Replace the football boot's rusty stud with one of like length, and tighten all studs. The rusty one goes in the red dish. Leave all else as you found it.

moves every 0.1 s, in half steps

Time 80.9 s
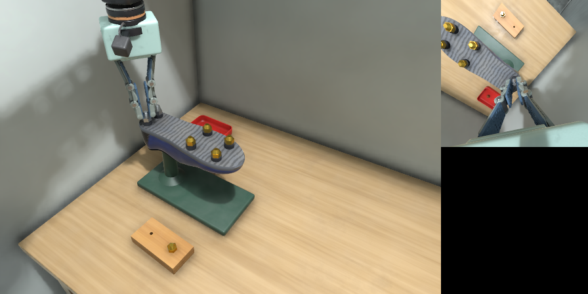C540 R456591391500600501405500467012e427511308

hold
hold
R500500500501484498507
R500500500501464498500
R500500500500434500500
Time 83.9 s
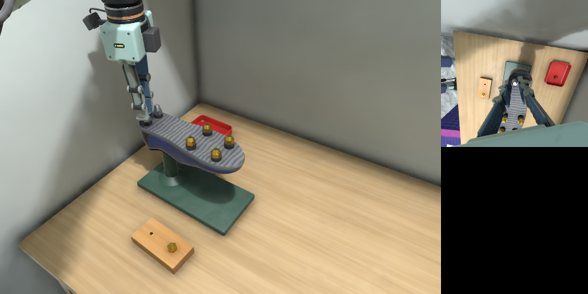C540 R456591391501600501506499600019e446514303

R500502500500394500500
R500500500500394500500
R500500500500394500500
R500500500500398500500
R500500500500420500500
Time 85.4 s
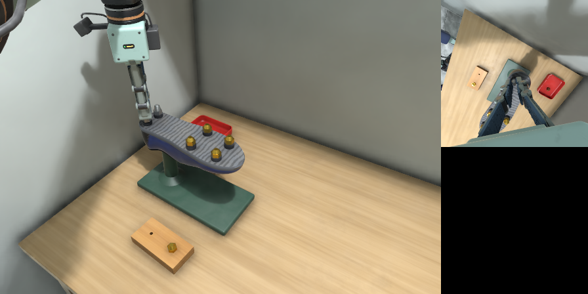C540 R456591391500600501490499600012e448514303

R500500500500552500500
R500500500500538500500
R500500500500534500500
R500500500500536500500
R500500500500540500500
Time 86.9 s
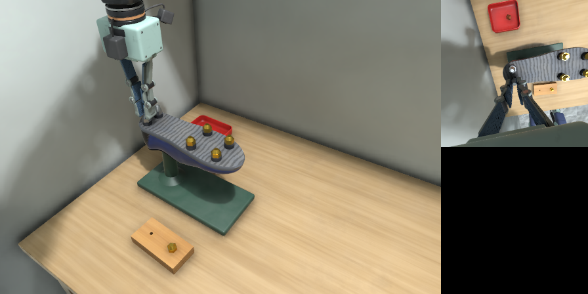C540 R457591391500600501588501452012e437511305

R499500497500578500500
R499500497499552502500
R499500497500538500500
R498500499498536499500
R498500499498536499500
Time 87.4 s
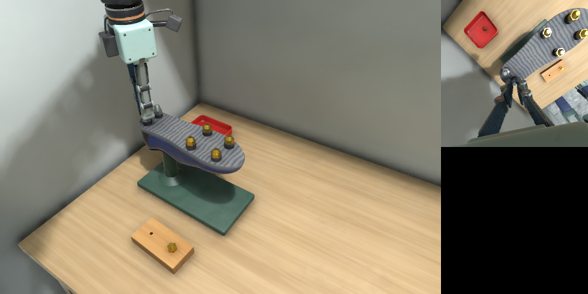C540 R457591391501600501549501413012e435511306

R498500499499540502500
R499500497501566503500
R499500497500592500500
R498500499500606500500
R498500499500608500500
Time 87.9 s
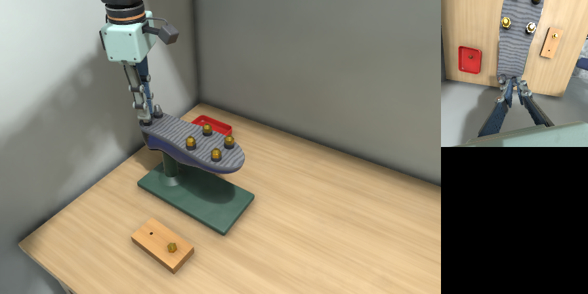C540 R457591391500600501476501403012e432510306

R500500500500610500500
R500500500500602500500e492502503
R500500500500578500500
R500500500500554500500
R500500500500538500500
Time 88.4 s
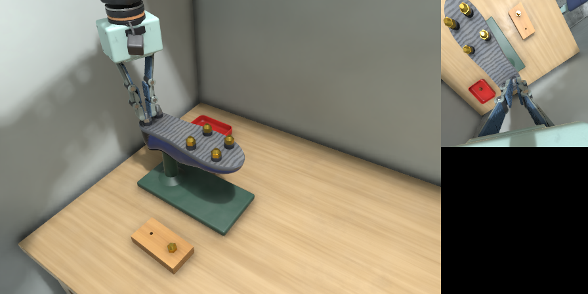C540 R456591391500600501417501445012e429511307

R500500500500534500500
R500500500500534500500
R500500500500534500500
R500500500500520500500
R500500500500506500500
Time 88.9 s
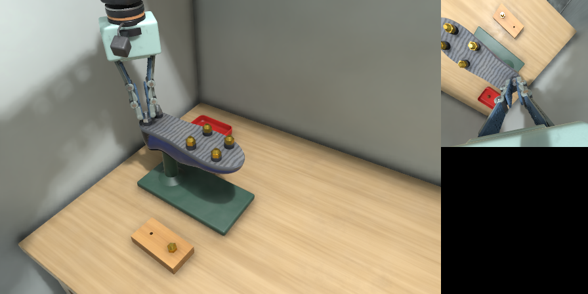C540 R456591391500600501406501467012e428511308

hold
hold
R500500500500484500507
R500500500500464500500
R500500500500434500500
R502500501500410500500
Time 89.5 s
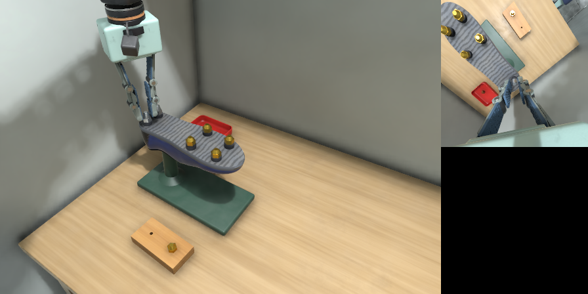C540 R456591391500600501418501443019e429511307

R502500501500398500500
R500500500500394500500
R500500500500392500500
R500500500500394500500
R501502498500394500500
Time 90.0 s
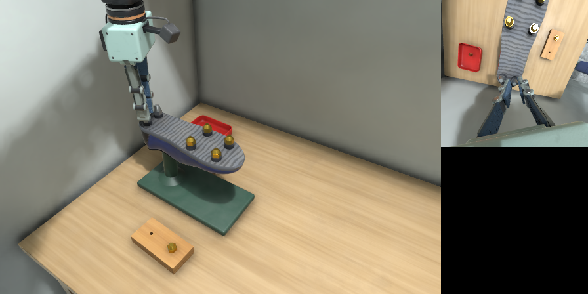C540 R456591391500600501491501400019e434511306

R498500499500394500500
R500500500500396500500
R500500500498396499500
R500500500499396497500
R499500502500396500500
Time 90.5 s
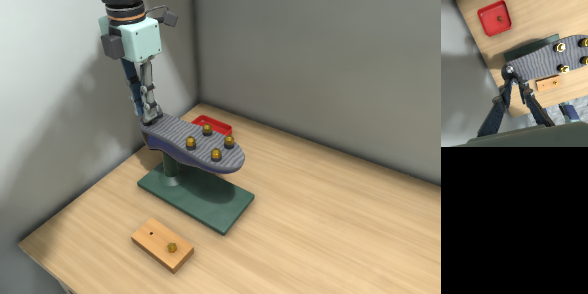C540 R456591391501600501584500445019e437511305

R500500500500394500500
R500500500500396500500
R500500500500394500500
R500500500500394500500
R500502500500394500500
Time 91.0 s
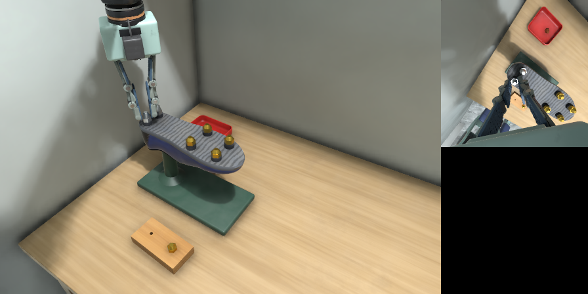C540 R457591391500600501591499541019e442512304

R498500499500396500500
R500500500498394499500
R500500500498394499500
R500500500500396500500
R500500500500394500500
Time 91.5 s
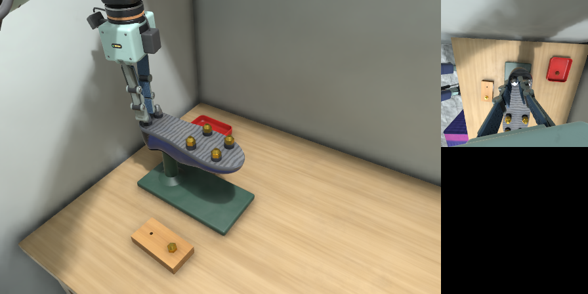C540 R456591391500600501516499599019e446514303

R500500500500396500500
R500502500500396500500
R500500500500394500500
R500500500500400500500
R500500500500422500500
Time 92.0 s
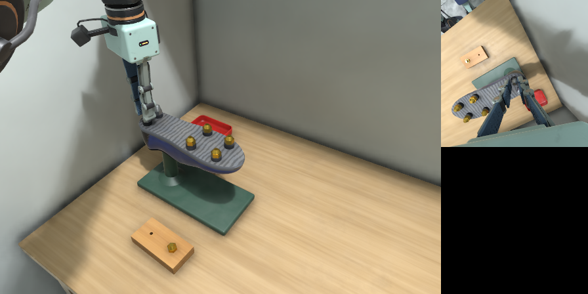C540 R456591391500600501428500569019e449516303

R500500500500446500491
hold
R500500500500498500500
R500500500500518500500
R499500502500540500497
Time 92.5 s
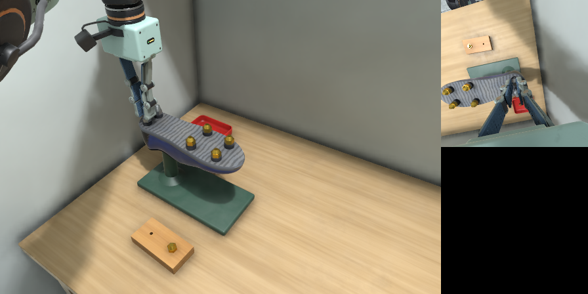C540 R457591391500600501416500555012e450516303

R500500500500570500497
R500500500500594500500e492494498
R500500500500606500500
R500500500500608500500
R500500500500608500500
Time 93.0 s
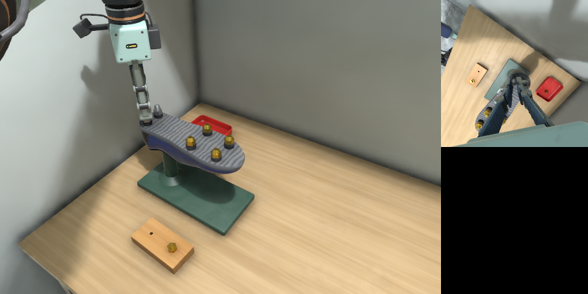C540 R457591391500600501484499599012e447515303

R500500500500610500500
R500500500500610500500
R500500500500606500500
R500500500500606500500
R500500500500606500500
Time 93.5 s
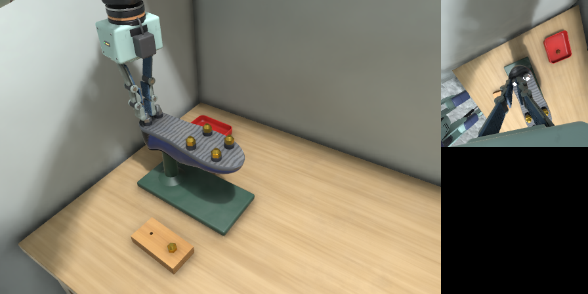C540 R456591391500600501569499573012e443513304

R501500498500610500500
R501500498500610500500
R501500498500610500500
R501500498500608500500
R501500498500608500500
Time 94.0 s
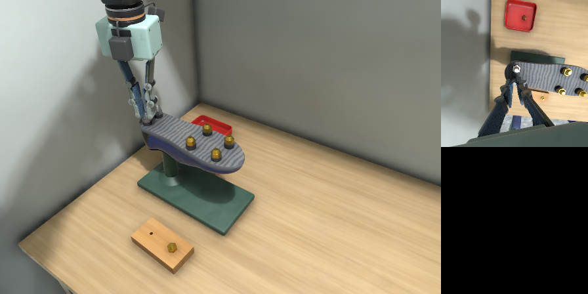C540 R456591391500600502595500470012e438511305

R500500500499608502500
R500502500499610502500
R500502500500602500500e489500503
R500504500498578499500
R500504500500552500500
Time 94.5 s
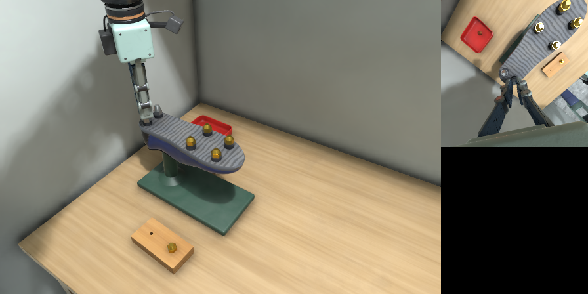C540 R456590391500600501534501406012e435511306

R500504500500538500500
R500500500500486500500
hold
hold
hold
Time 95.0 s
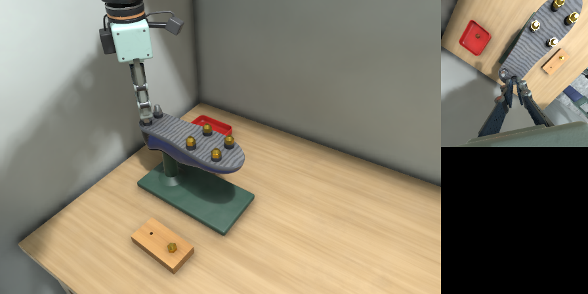C540 R456590391500600501532501405011e435511306

hold
R500502500500498500508
R500502500500492500500
R500502500498466499500
R500500500498436499503
R502500501498412499500
